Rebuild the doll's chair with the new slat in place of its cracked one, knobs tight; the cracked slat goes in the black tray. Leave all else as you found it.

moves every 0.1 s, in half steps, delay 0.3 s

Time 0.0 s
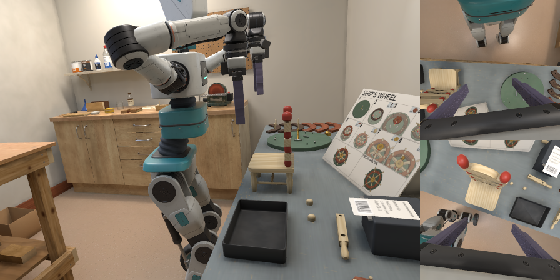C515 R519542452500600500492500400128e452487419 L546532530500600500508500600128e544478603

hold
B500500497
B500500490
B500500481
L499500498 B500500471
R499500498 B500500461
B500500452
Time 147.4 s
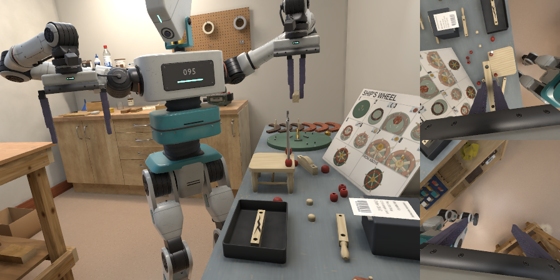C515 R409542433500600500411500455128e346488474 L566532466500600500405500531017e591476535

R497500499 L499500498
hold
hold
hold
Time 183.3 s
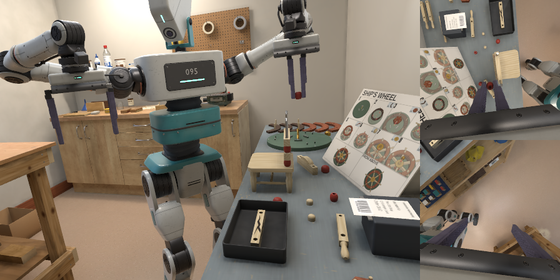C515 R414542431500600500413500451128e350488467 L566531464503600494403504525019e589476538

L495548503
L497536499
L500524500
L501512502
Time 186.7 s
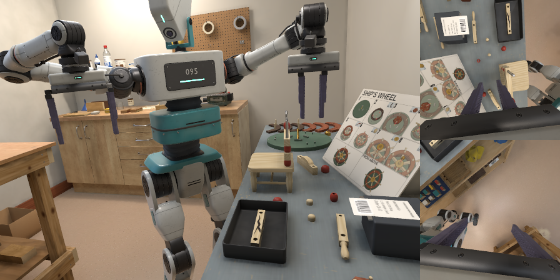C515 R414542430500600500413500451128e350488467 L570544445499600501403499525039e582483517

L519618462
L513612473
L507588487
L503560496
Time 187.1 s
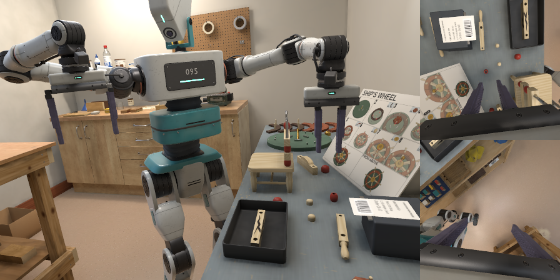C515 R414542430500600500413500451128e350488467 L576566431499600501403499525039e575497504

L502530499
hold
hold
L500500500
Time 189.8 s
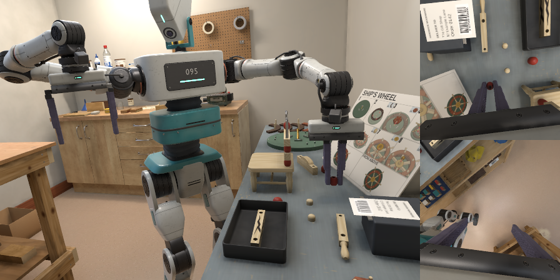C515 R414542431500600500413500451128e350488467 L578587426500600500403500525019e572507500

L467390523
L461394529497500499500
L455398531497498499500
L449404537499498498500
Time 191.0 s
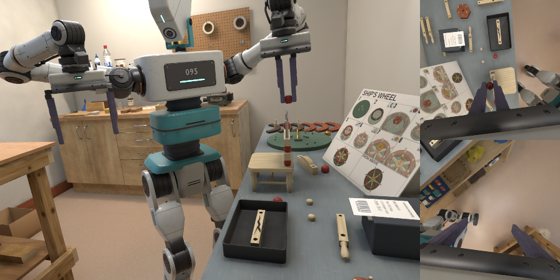C515 R414542431500600500413500451128e350489467 L552532445503600495403505524019e578474517

L500524500
L500512500
L498506501
hold
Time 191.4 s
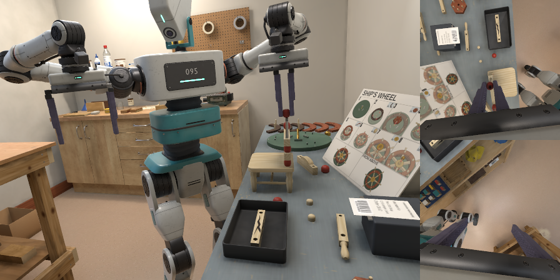C515 R414542431500600500413500451128e350488467 L552541445503600495403504524019e580477517

hold
L501500502500500500500
hold
hold
L498510501
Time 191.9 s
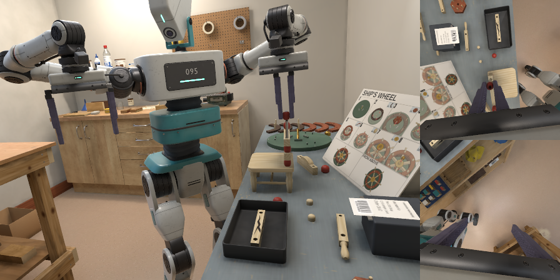C515 R414542430500600500413500451128e350488467 L552543445503600495403504524019e580477517

L498524501
L500546500506500504500
L502562499511500508500
L502554499507500505500
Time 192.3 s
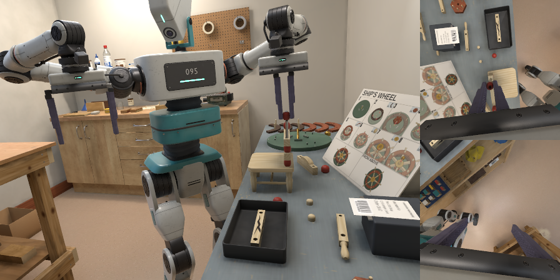C515 R414542430500600500413500451128e350488467 L552543445503600495403504524019e580478517

L500534500503500501520
L500514500
hold
hold
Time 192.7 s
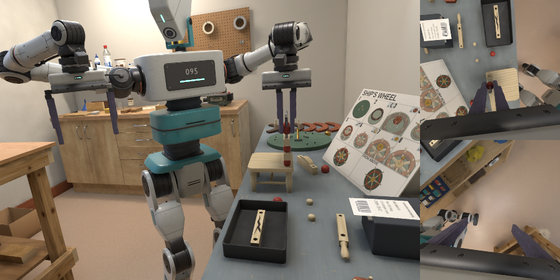C515 R414542430500600500413500451128e350488467 L552553445500600500403500524019e581484515

hold
hold
hold
hold
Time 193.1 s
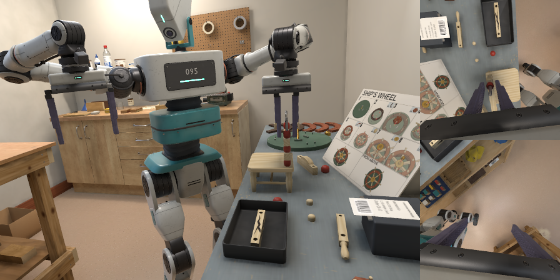C515 R414542430500600500413500451128e350488467 L552556445500600500403500524039e581484514

L500468500
L500434500
L501406502
L503392505e480450510
L511388517500498500500
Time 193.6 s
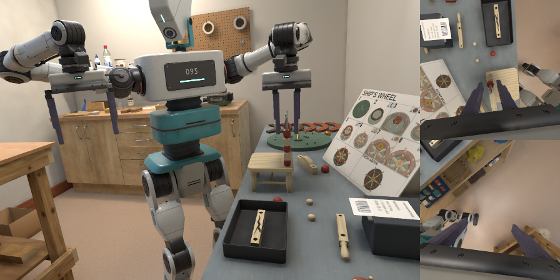C515 R414542430500600500413500451128e350488467 L552551445500600500403500524039e581483514

L520398535500496500500
L535426556500494500500
L547462573500490500500
L554504585500486500500
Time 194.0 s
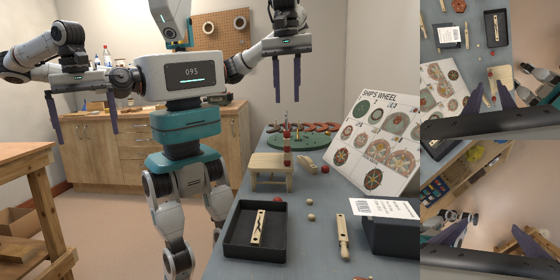C515 R414542430500600500413500451128e350489467 L553528448500600500403500523039e578474517

L555536589502486499500
L553562583503484501500
L548578574503482501500e537540580
L541590564503484501500
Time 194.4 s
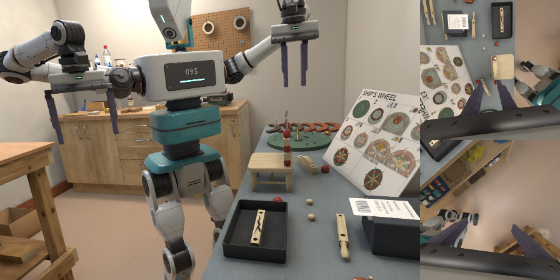C515 R414542431500600500413500451128e350489467 L564523464500600499401500515039e585472532

L534596555500484500500
L529604546500484500500
L525608541500486500500
L521612532502488499500e512544532
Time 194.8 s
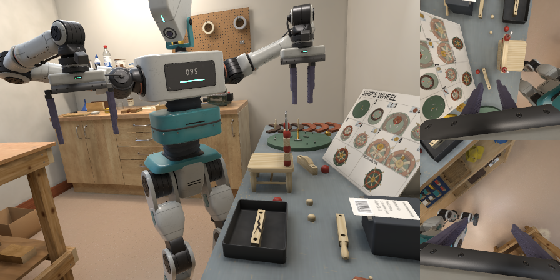C515 R414542431500600500413500451128e350489467 L574541480500600500400500503039e594481550

L516612523500490500500e507538519
L510608515500494500500e506530513
L505602511
L503578505
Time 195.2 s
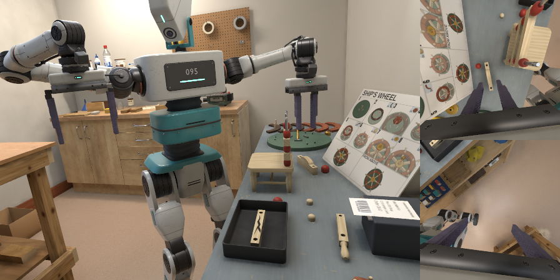C515 R414542431500600500413500451128e350489467 L579565488500600500400500492039e598492560

L502550504
L502522499
L500506500
hold
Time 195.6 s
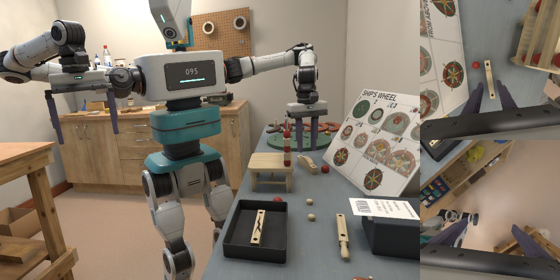C515 R414542430500600500413500451128e350488467 L581585490500600500400500491039e599498560

L500500500
L500504500
L500530500
L500554500
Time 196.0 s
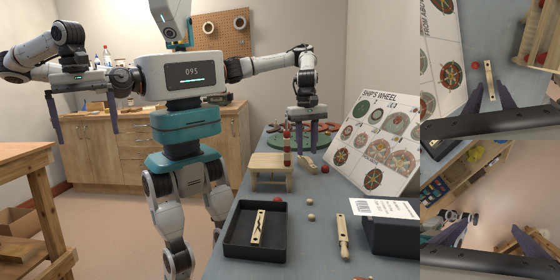C515 R414542431500600500413500451128e350488467 L581587490500600500400500491039e599499560

L500556500
L500546500
L500526500
hold
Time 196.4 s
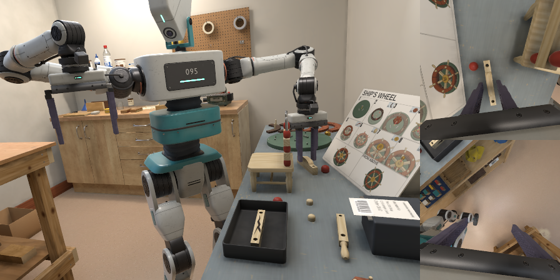C515 R414542431500600500413500451128e350488467 L581594490500600500400500491039e600502559

hold
L500498500500500500461
hold
hold
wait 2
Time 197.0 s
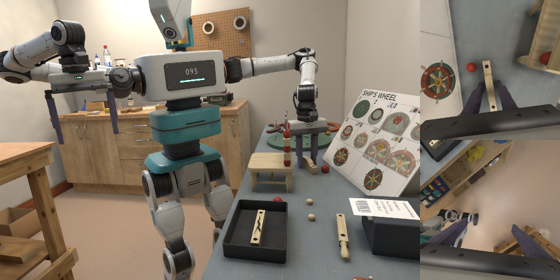C515 R414542431500600500413500451128e350488467 L581599490500600500400500490039e600504557

hold
hold
hold
L500466500
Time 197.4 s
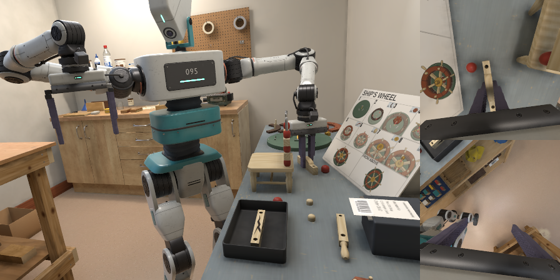C515 R414542431500600500413500451128e350488467 L581599490500600500400500491017e600504557

L499428498e498470519
L498398496
L495384494
L490378489500504500500
L488378484500510500500
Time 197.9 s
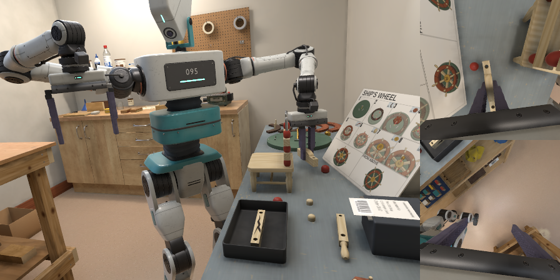C515 R414542431500600500413500451128e350489467 L581589490500600500400500491017e600501559

L481380476499514498500e489450474
L474382466498518496500
L466388459498520496500
L460394451499522498500
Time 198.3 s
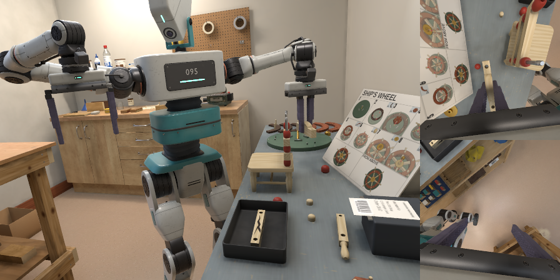C515 R414542431500600500413500451128e350489467 L578562487500600499400500495017e598493561

L452404439497522499500
L446418431496520497500e464446428
L441448427496516497500e460454424
L441480427497514499500
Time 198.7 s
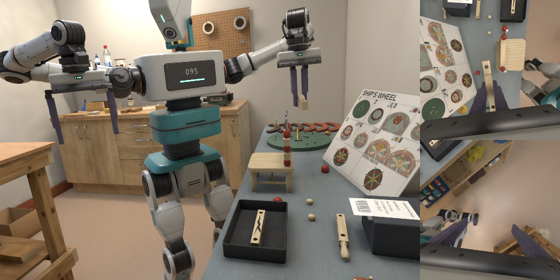C515 R414542431500600500413500451128e350489467 L570537477502600497401502511017e595482551

L456520444497510499500
L474550466
L489558487
L497550499
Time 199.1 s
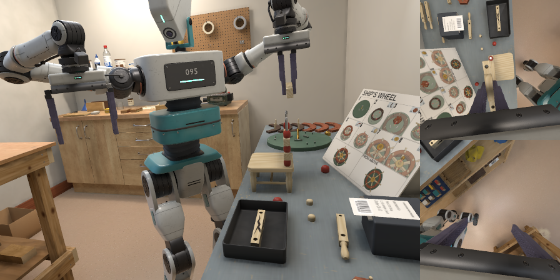C515 R414542431500600500413500451128e350489467 L559528463503600496403504522017e586472534

L500534500
L500524500
L501512502
L499506503
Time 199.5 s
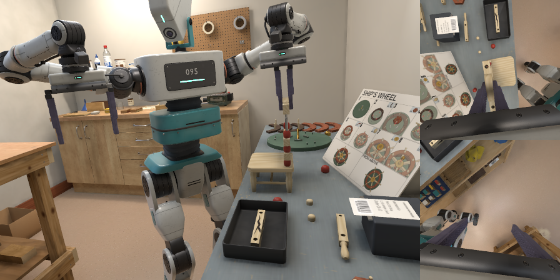C515 R414542431500600500413500451128e350489467 L555540459503600495403505524017e586476530

hold
hold
hold
L499512503
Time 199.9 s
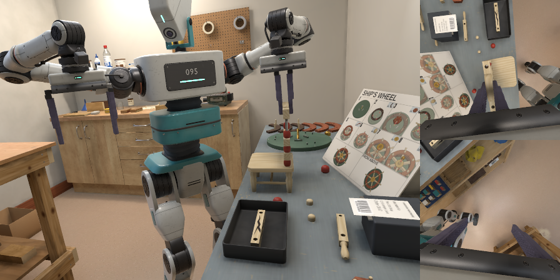C515 R414542430500600500413500451128e350489467 L555542459503600494403505524017e587477530

L499524503501500502500
L500536500506500504500
L500542500510500506522
L500528500507500505500
L500508500
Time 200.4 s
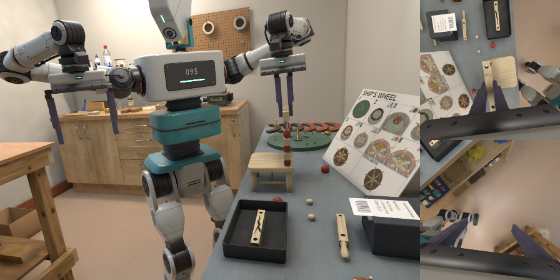C515 R414542430500600500413500451128e350489467 L555545459503600495403504524017e588479530

L500500500
hold
hold
hold
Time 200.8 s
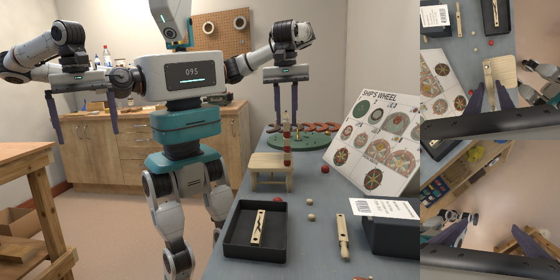C515 R414542430500600500413500451128e350489467 L555550459500600500403500524034e588482527

L500466500e492480502
Re500492504 L503432501
L513422507500496500500
L529434514502488499500
L560470526502466499500
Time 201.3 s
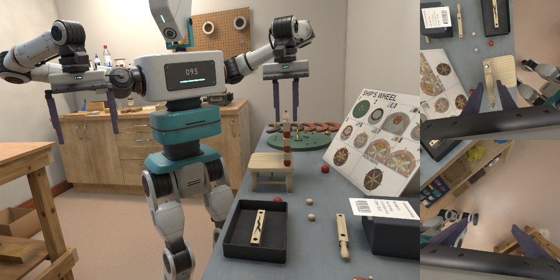C515 R414542430500600500413500451128e350489467 L555545459500600499403500524039e587480527

L584510539500442500503
L591548544500418500500
L588574541500402500504e529528557
L576592536500394500500e522528549
